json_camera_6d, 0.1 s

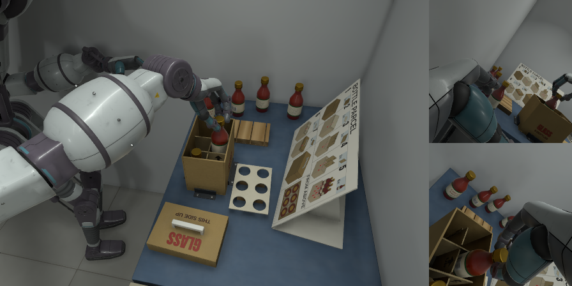R 13 -64 823, 38 71 59, 39 -70 59, 18, tips 22 36 153, 30 78 154, 6 72 154. L -291 -233 1119, 48 79 -39, -87 48 -9, 119, tips 21 13 152, 30 -130 154, 6 -130 154. Camera 776, -3 -70 -72
{"right": {"position": [0.013, -0.064, 0.823], "rotation": [-0.836, -0.004, 0.549, 0.393, -0.701, 0.595], "gripper": 0.018, "thumb": [0.022, 0.036, 0.153], "index": [0.030, 0.078, 0.154], "middle": [0.006, 0.072, 0.154]}, "left": {"position": [-0.291, -0.233, 1.119], "rotation": [-0.113, -0.386, -0.916, -0.873, 0.479, -0.094], "gripper": 0.119, "thumb": [0.021, 0.013, 0.152], "index": [0.030, -0.130, 0.154], "middle": [0.006, -0.130, 0.154]}}

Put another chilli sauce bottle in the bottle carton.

{"right": {"position": [0.015, -0.035, 0.852], "rotation": [-0.833, 0.000, 0.553, 0.393, -0.703, 0.593], "gripper": 0.004, "thumb": [0.024, 0.060, 0.145], "index": [0.029, 0.062, 0.149], "middle": [0.006, 0.065, 0.151]}, "left": {"position": [-0.291, -0.233, 1.119], "rotation": [-0.113, -0.386, -0.915, -0.872, 0.480, -0.094], "gripper": 0.119, "thumb": [0.021, 0.013, 0.152], "index": [0.030, -0.130, 0.154], "middle": [0.006, -0.130, 0.154]}}
